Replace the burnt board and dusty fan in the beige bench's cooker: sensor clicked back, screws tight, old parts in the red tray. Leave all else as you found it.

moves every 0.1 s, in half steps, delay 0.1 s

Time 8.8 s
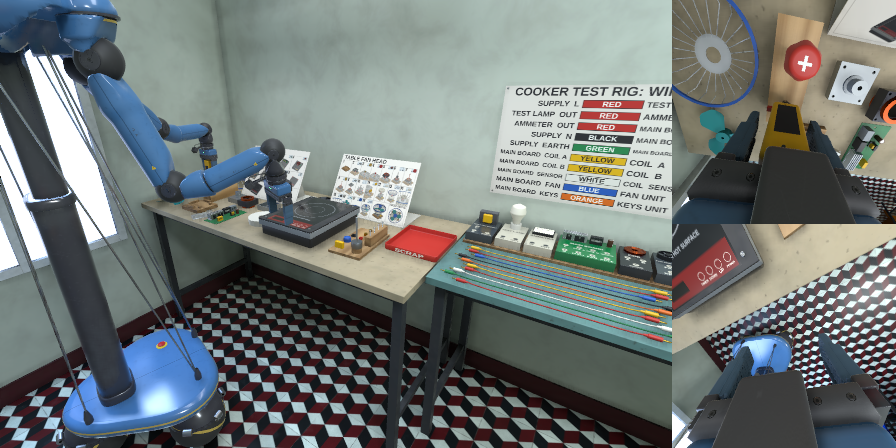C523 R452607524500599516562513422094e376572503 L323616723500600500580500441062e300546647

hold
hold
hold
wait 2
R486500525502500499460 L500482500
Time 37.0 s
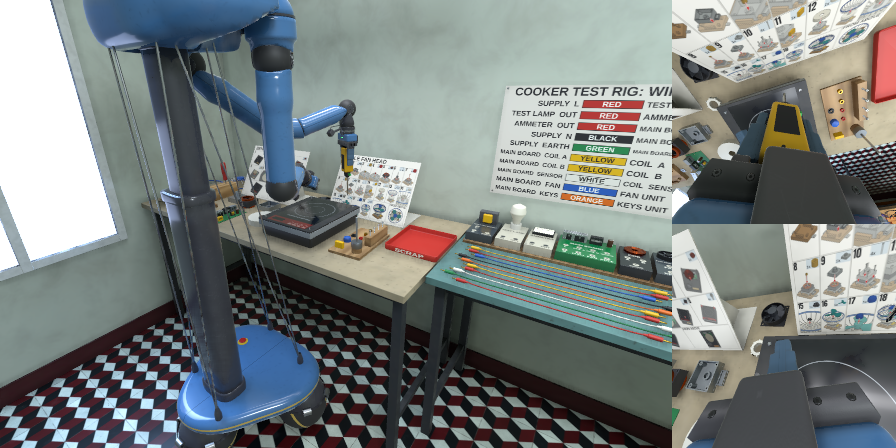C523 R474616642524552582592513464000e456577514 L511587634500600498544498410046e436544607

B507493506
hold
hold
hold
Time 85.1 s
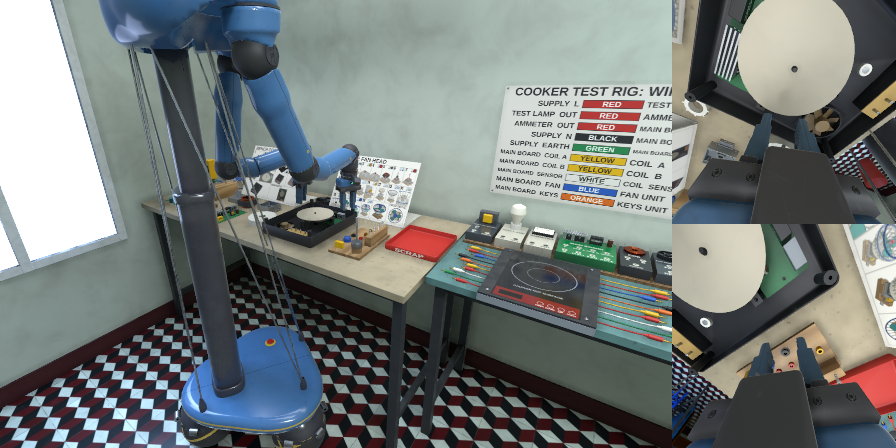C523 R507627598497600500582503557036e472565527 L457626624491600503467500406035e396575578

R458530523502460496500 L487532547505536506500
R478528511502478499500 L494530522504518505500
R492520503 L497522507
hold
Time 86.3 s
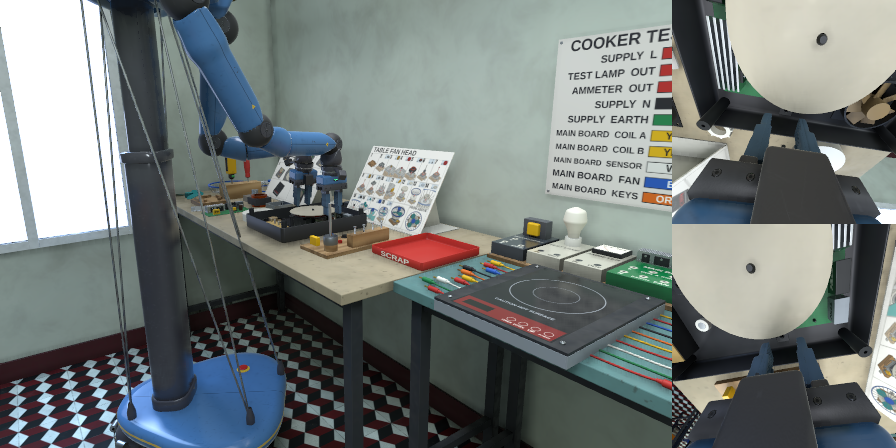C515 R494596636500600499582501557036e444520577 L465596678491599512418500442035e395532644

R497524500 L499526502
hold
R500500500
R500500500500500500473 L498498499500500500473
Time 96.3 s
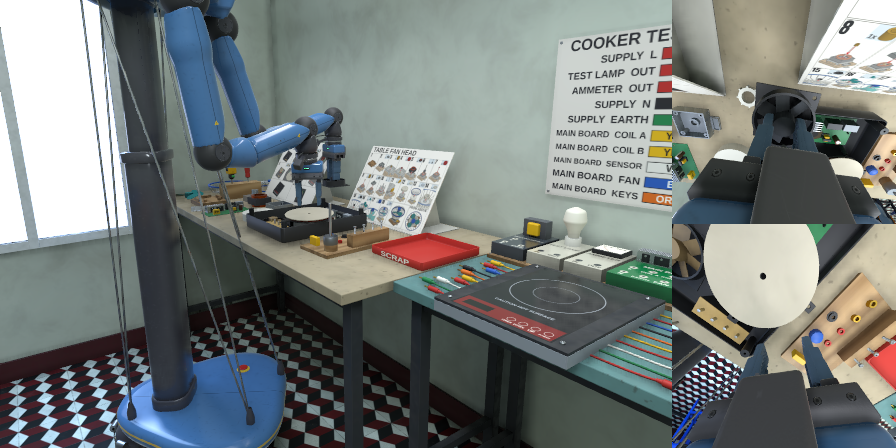C515 R477580609502600506600499496050e421533548 L495574699498600499551500414030e428530660

hold
hold
hold
B500500502
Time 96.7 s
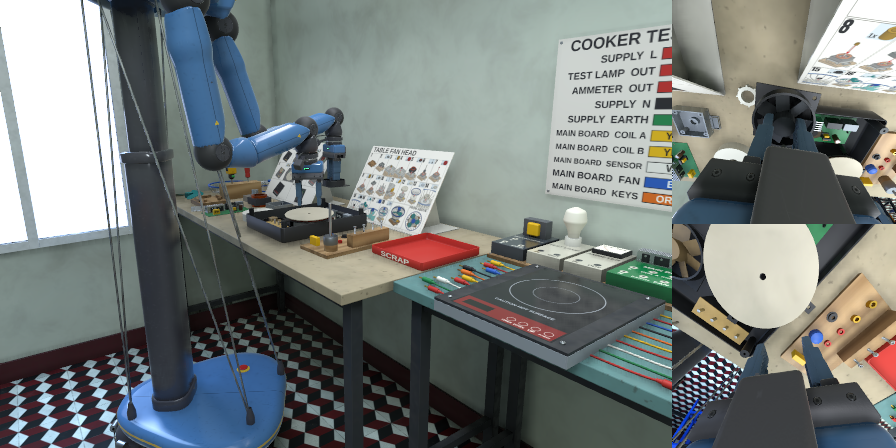C515 R477580609502600506600499496050e421533548 L495574699498600499551500414030e428530660

B500499509
B501497520
B501496531
B501495541
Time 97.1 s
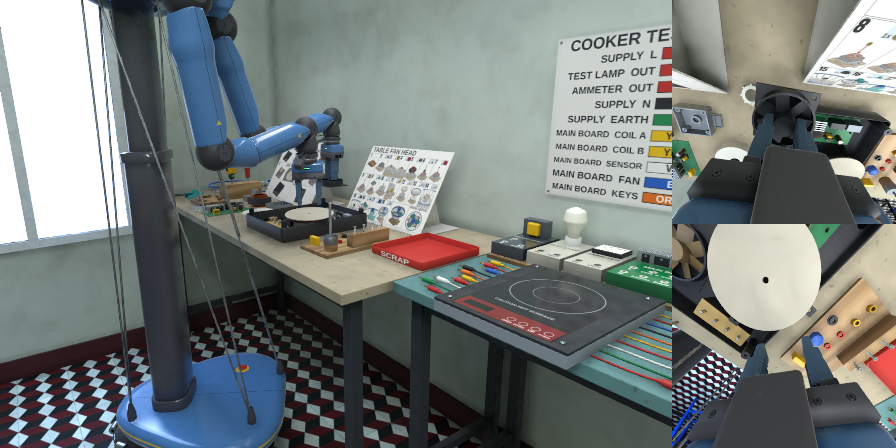C515 R477580611501600506600499499050e423533549 L491574702498600499554500416030e426530661

B502494551
B502493559
B502493566
B503492570
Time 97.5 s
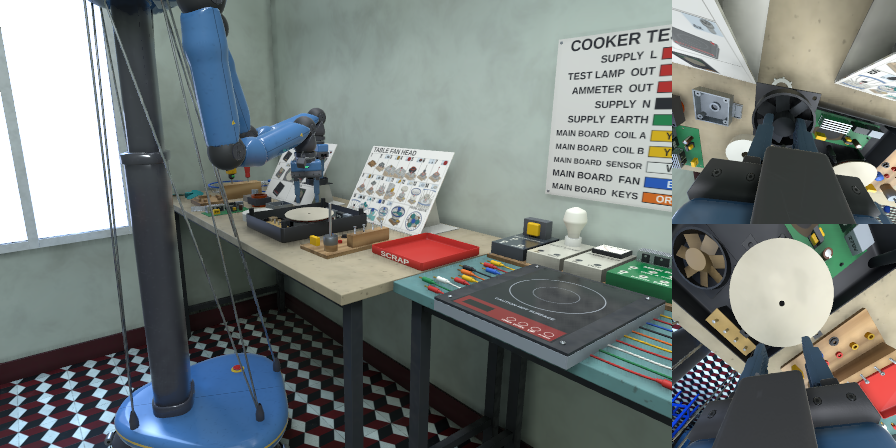C515 R474580621500600506599499515050e430533551 L475574713498600499566500425030e416530663

B503491574
B502491577
B503491576
B503491574
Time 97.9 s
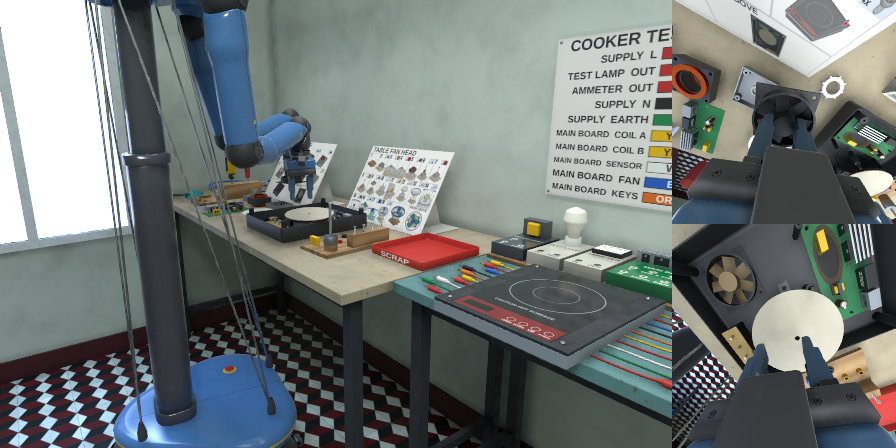C515 R467581636499600506593499537050e440533558 L447574726498600498581500442030e401530663

B502492572
R500500500 B502493567
B502493561
B502493552
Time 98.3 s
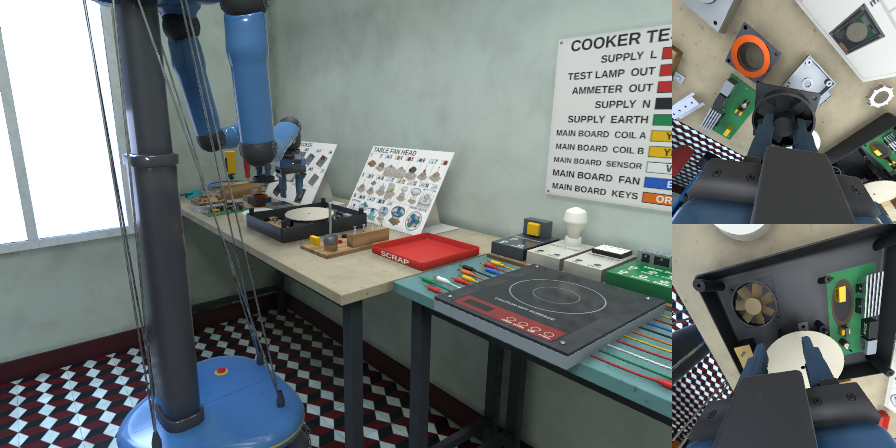C515 R457580648498600506583499556050e448533566 L418574731499600498592500461030e387530660

B502495543
B501496534
B500497523
B500499511
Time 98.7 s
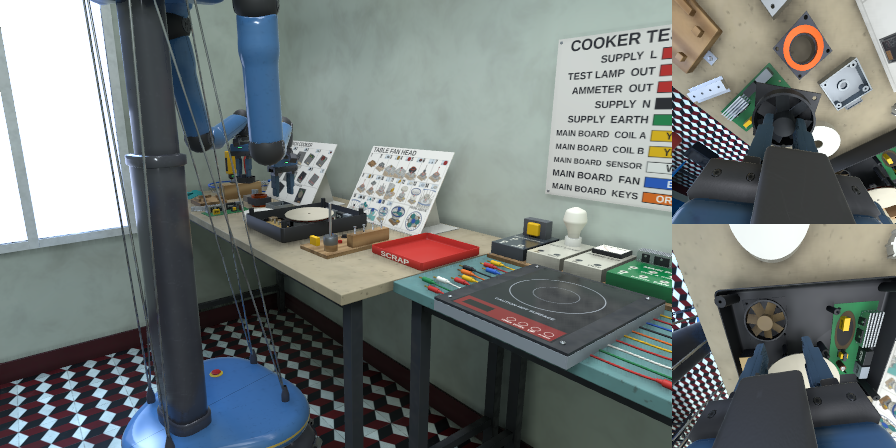C515 R450581654497600505574499567050e452533572 L399574731499600498597500474030e379530657

hold
hold
hold
R486512492498508499500
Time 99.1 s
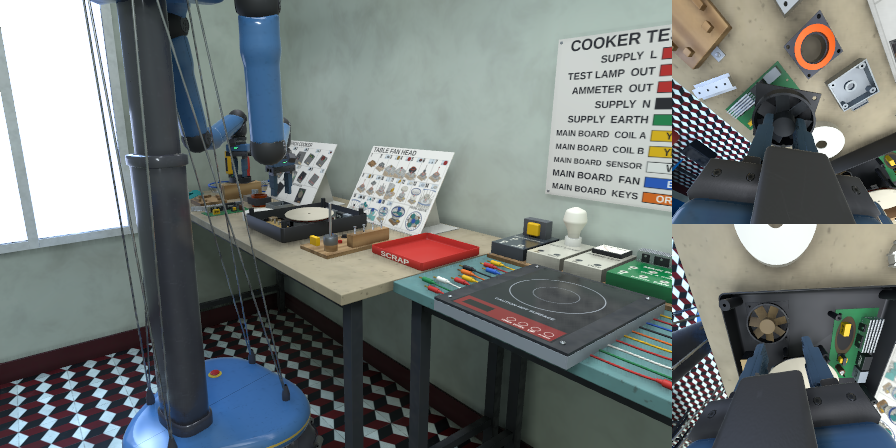C515 R449580655497600505573499568050e453533573 L396574731499600498597500476030e378530656

R473524486494516498500
R467530484492518497500
R467530484493516495500
R479528488497510498500
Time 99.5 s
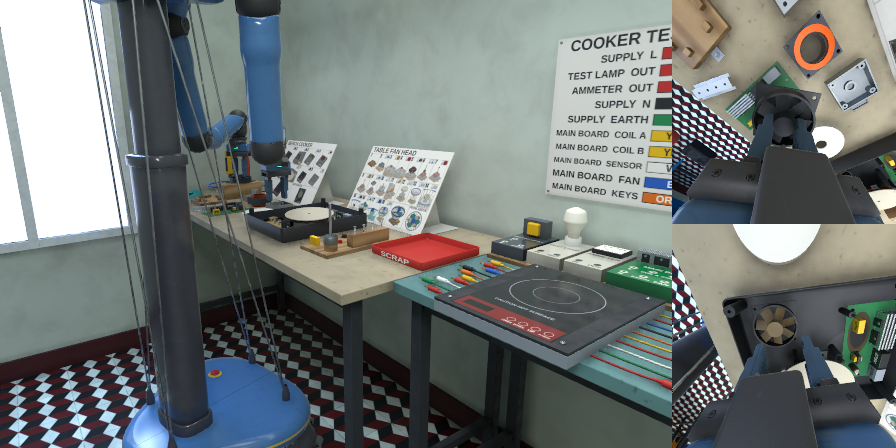C515 R444585653499600502579500561050e452533572 L397574731499600498597500476030e378530656

R492524494
R497512498
hold
R500500500
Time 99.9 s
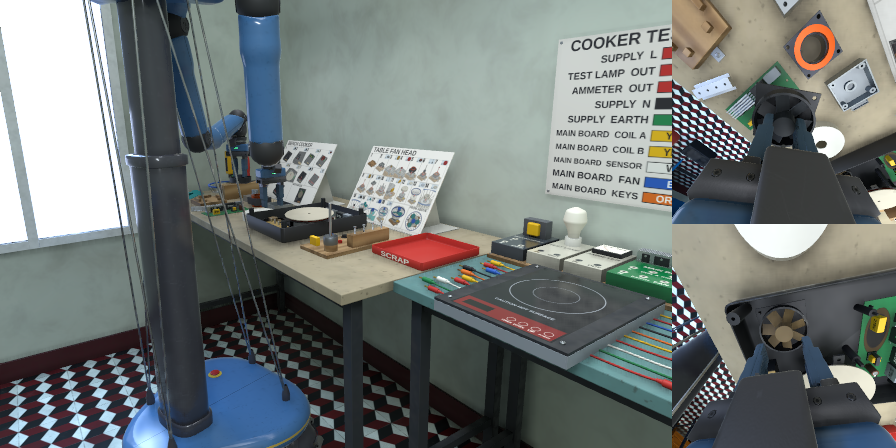C515 R441590651500600500582500558050e451533572 L397574731499600498597500476030e378530656

hold
hold
hold
hold
R500524500
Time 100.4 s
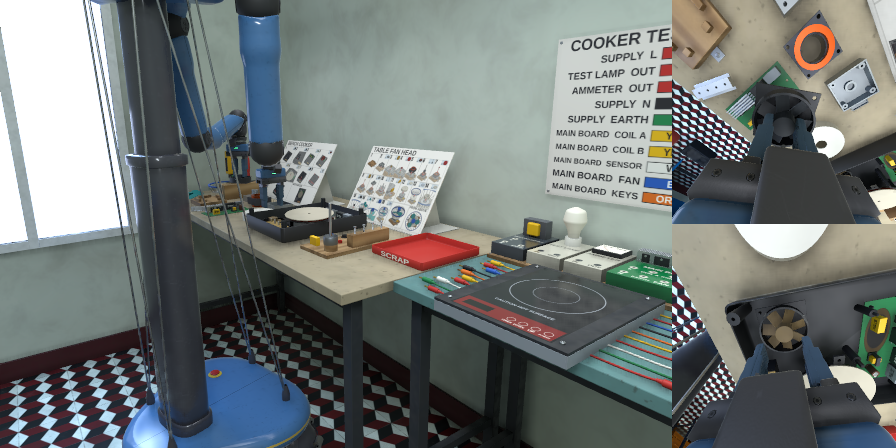C515 R441590651500600500582500558050e452533572 L397574731499600498597500476030e378530656

R502550501498502499500
R502556501
R499546502
R500526500
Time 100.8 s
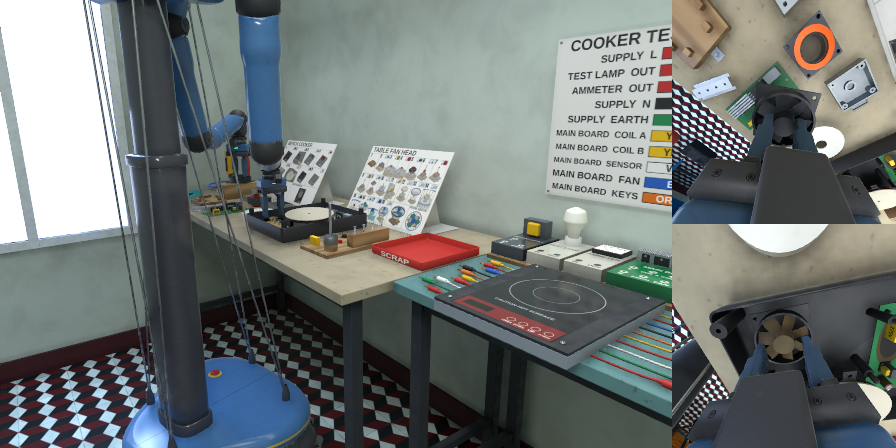C515 R441600652500600499582500557050e451533573 L397574731499600498597500476030e378530656

R500506500
hold
R500500500500500500470
hold
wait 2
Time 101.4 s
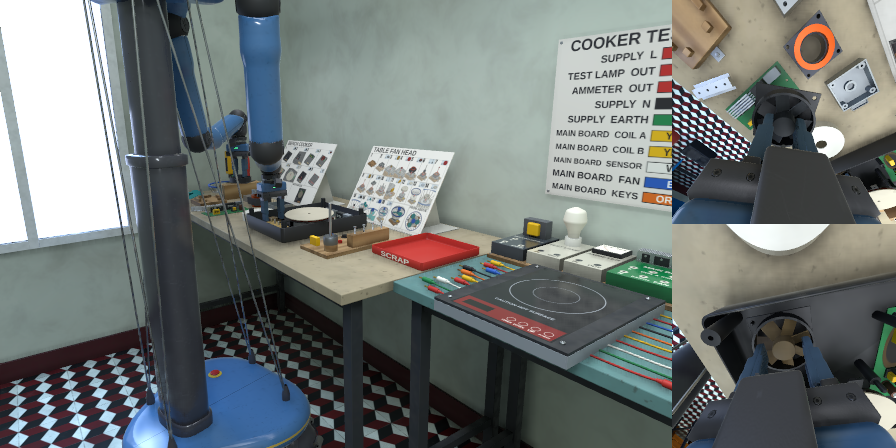C515 R441602652500600500582500557050e451533573 L397574731499600498597500476030e378530656

hold
hold
hold
hold
R500484500500500500490
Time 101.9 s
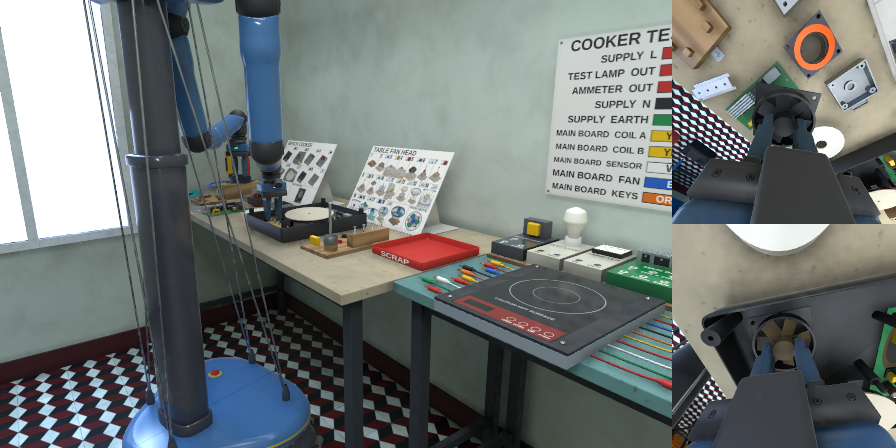C515 R441602652500600500582500557031e451533573 L397574731499600498597500476030e378530656

R500466500
R500446500
R500430497
R500428497
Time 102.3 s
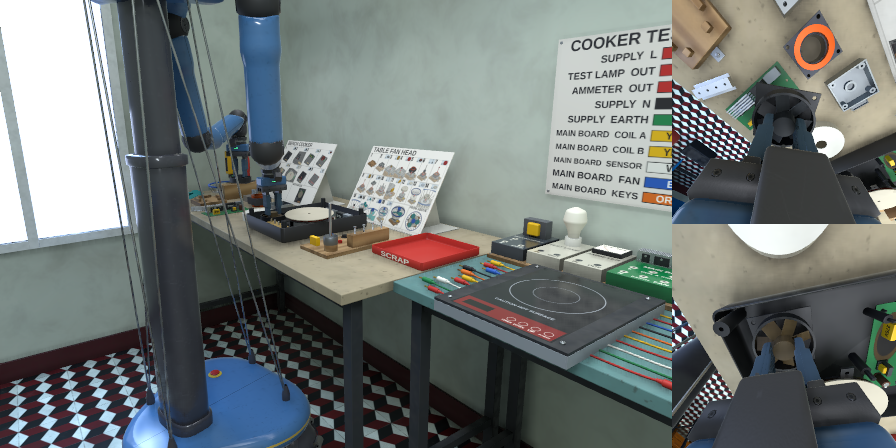C515 R441595652500600500582500557031e451533573 L397574731499600498597500476030e378530656

R504434498
R526444487500508500500
R551454472499518502500
R577466454499528502500
